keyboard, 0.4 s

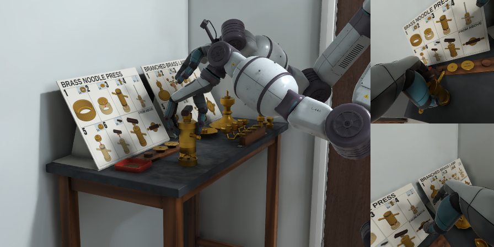R -19 238 1818, -67 74 -8, -12 0 99, 45, tips 22 13 153, 21 103 154, 9 54 93. L 2 365 1564, 0 100 0, 100 0 -6, 43, tips 21 -22 153, 30 -86 155, 6 -85 154. Camera 480, 0 22 98, 100 0 0

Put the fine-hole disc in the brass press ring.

L> d1 f3 x15
